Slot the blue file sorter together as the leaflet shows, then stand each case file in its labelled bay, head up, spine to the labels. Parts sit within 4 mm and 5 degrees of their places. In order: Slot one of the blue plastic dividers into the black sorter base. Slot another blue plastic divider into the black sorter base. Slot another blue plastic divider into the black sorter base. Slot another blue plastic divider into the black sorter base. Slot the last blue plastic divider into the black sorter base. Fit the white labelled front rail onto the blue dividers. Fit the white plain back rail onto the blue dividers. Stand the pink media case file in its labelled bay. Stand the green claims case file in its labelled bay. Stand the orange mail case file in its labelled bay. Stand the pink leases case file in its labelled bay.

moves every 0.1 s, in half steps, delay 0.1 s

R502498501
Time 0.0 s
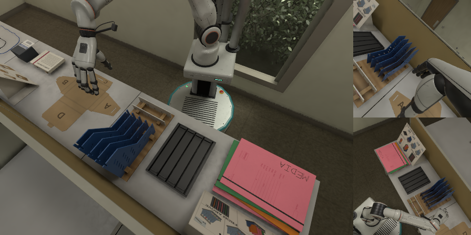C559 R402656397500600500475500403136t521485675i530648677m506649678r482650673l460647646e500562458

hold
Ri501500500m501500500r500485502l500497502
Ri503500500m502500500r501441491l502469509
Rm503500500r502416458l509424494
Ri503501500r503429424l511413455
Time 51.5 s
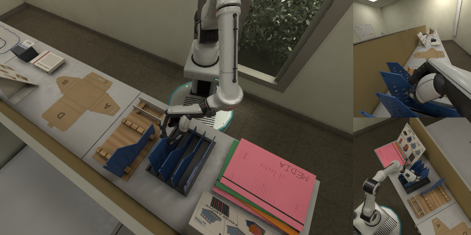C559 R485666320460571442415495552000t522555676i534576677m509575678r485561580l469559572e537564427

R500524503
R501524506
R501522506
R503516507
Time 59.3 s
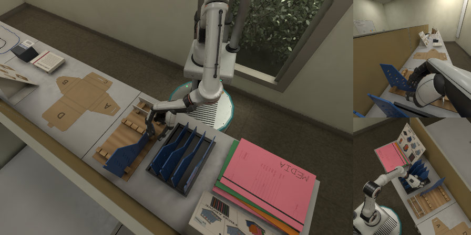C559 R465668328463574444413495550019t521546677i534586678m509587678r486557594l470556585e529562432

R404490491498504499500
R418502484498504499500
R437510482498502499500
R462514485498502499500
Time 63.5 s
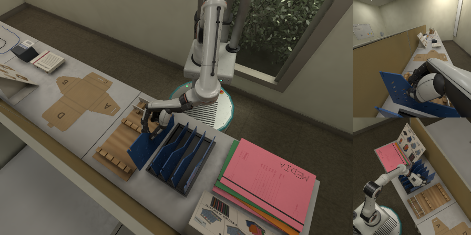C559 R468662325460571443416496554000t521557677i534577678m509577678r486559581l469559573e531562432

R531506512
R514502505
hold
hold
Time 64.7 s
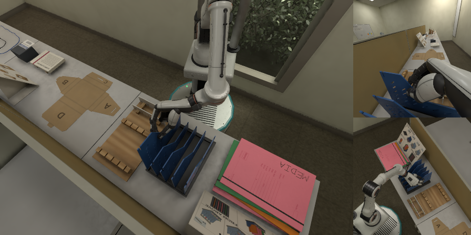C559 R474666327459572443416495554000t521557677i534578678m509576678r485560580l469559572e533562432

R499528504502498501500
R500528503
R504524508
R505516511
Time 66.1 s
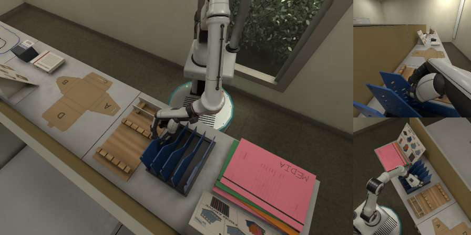C559 R473678326462576448415493552000t522557677i534578678m509577678r486561579l469559572e532567423

Rt500498500i500502500m500502500
Rt500498500i500503500m499502500
Rt500498500i500503500m500503500
Rt500492500i500508500m500508500r500499505l501498504
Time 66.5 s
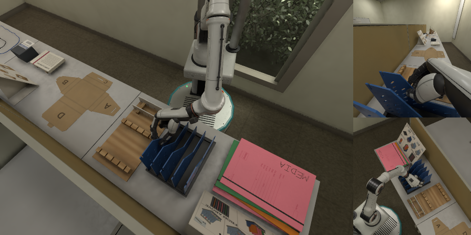C559 R473678326462576448415493552004t522554677i534580678m509579678r486560579l469559572e532567423

Ri500506500l500498505
Rr500498510l501497505
Rl501499506
Rr500500505l501500505
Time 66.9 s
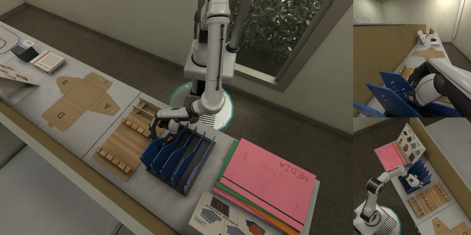C559 R473678326462576448415493552018t522547677i534587678m509586678r486558585l469557577e532567423

Rr500500503l500500504
Rr500500503l500500503
hold
Rr500500502l501500502
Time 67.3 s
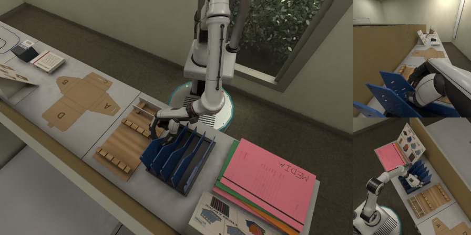C559 R473678326462576448415493552019t522546677i534587678m509587679r486557592l469556583e532567423

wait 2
R503492507
R508482513
R515468523
R523456533
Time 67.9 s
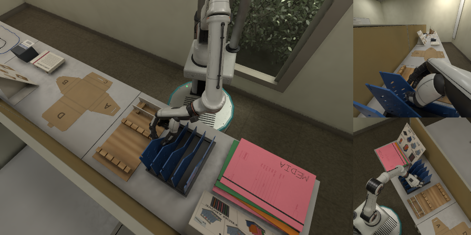C559 R474676327462576448415493552019t522546677i534587678m509587679r486557594l470556585e533566425

R529444545
R533442553
R533450553
R530462548
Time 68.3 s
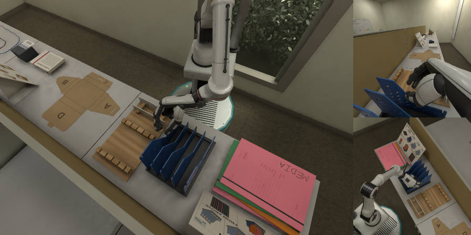C559 R480666335462576448415493552019t522546677i534587678m509587679r486557594l470556585e535560438

R520476534
R511488520
R506496509
hold
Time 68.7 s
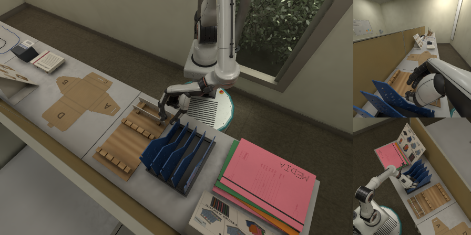C559 R485660343462576448415493552019t522546677i534587678m509587679r486557594l470556585e536557447

hold
hold
hold
R498498503
hold
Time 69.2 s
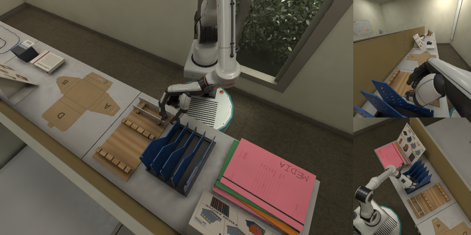C559 R485660343462576448415493552019t522546677i534587678m509587679r486557594l470556585e536557448

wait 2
R497496500
R497484500e500486497
R499468502e500468497
R500456503e500458500
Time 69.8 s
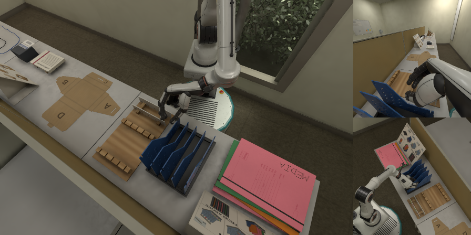C559 R485658343462576448415493552019t522546677i534587678m509587679r486557594l470556585e536556448

R500448503e499456504
R499448502e499456504
R499452502e500458500
R499456502e500458500
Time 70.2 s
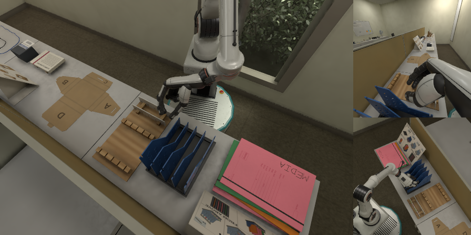C559 R485648343462576448415493552019t522546677i534587678m509587679r486557594l470556585e536547449

R500456500e500460500
R500458500e501460498
R499462502e500460497
R499470502e500460493
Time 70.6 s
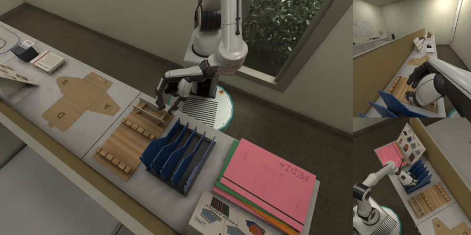C559 R485638343462576448415493552019t522546677i534587678m509587679r486557594l470556585e536538449

R499484502e500474493
hold
hold
hold
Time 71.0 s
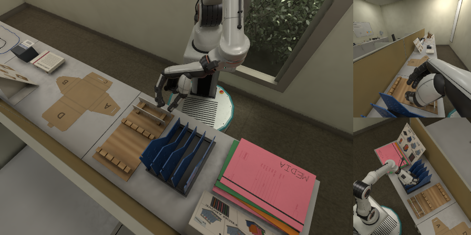C559 R485635343462576448415493552019t522546677i534587678m509587679r486557594l470556585e536532447

hold
R495498507502500497500
R492496511506500495500
R483496520513500489500
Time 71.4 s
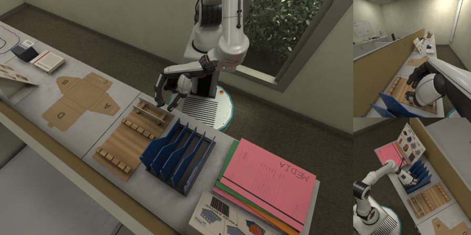C559 R484635344463578449415494552019t522546677i534587678m509587679r486557594l470556585e536532448

R478496528520500482500
R470496535523496477500
R468496538524494473500
R467498540522494472500
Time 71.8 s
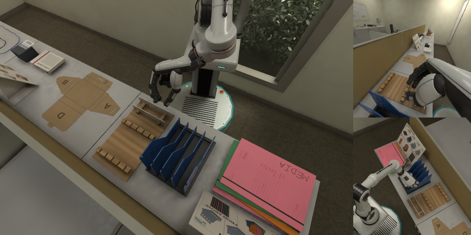C559 R480635351475589461413498550019t522546677i534587678m509587679r486557594l470556585e534531452

R468500538521492471500
R467504540519488469500
R468506538518486468500
R468510538515484469500
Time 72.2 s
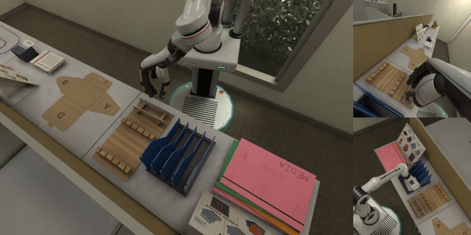C559 R474636360499597474411511544019t522546677i534587678m509587679r486557594l470556585e532531457

R469510537510484468500
R471512538508482469500
R471516538505480469500
R473518535499478470500
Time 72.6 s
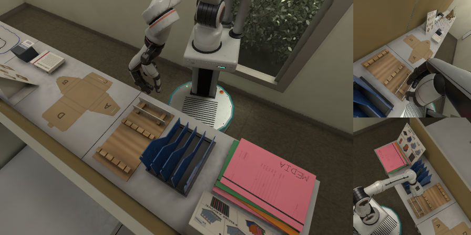C559 R469639368526595483411531534019t522546677i534587678m509587679r486557594l470556585e530531457

R474520533495476472500
R474520533491474474500
R477524533490474476500
R478526531486474478500
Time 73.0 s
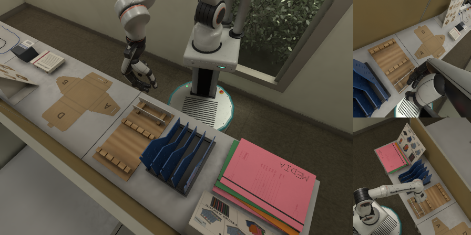C559 R465644375549586487415551516019t522546677i534587678m509587679r486557594l470556585e525531456

R479526529483476478500
R482528529480474483500
R483530527478474487500
R486534527474476489500
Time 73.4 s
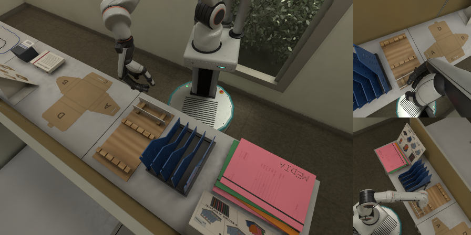C559 R461649381564575488424564492019t522546677i534587678m509587679r486557594l470556585e518533453

R487536525473476490500
R491536523472476495500
R494538523471478499500
R495538521469480502500
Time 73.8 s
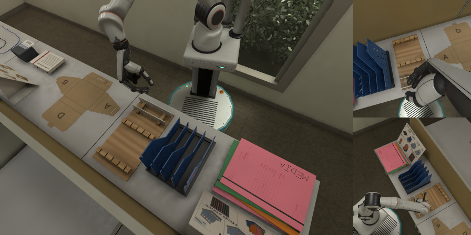C559 R459657385572568486432565465019t522546677i534587678m509587679r486557594l470556585e510535453

R496540519468480507500
R500544517469480510500
R501546516469482512500
R504548515471484516500
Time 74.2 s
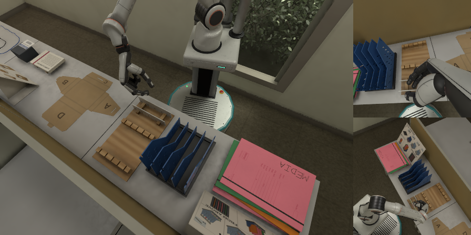C559 R457666389571568482437550440019t522546677i534587678m509587679r486557594l470556585e502538453

R505550513472486522500
R507552510474486526500
R510554507479486527500
R512558504482484529500
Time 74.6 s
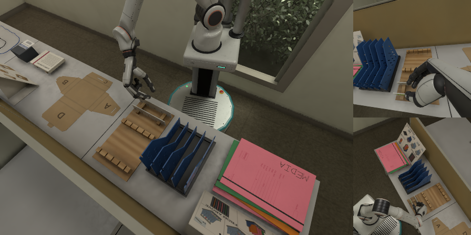C559 R457677391562574475439526425019t522546677i534587678m509587679r486557594l470556585e495541454

R513558502485484531500
R514552500489486529500
R514544500493488524500
R513532499496492519500
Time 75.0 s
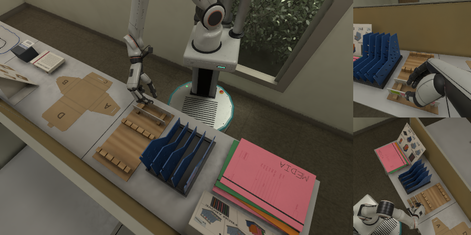C559 R458689391548584474445505417019t522546677i534587678m509587679r486557594l470556585e488545453

R508520499499496512500
R504506498499498504500
R503502500
hold
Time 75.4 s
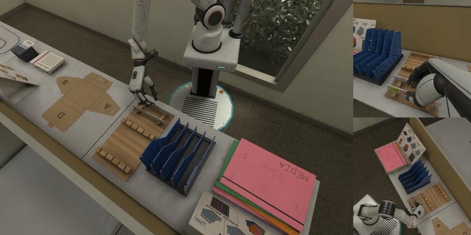C559 R459693391543586474447500415019t522546677i534587678m509587679r486557594l470556585e486547452

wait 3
R503498500
R506498499
hold
hold
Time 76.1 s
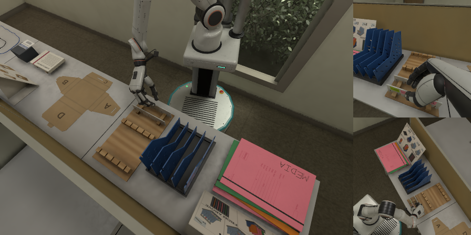C559 R459693391543586474447501415019t522546677i534587678m509587679r486557594l470556585e486546451

hold
R504508498499500502500
R507518493
R514530490
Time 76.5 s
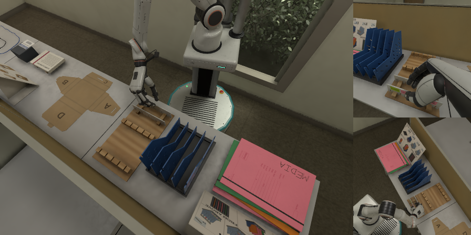C559 R460695390543587474447500415019t522546677i534587678m509587679r486557594l470556585e485547451

R517536490t500504500i500497500m500496500
R516532492t500506500i500494500m500494500
R512522494t500506500m500494500
R508510496t499506500i500494500m500493500
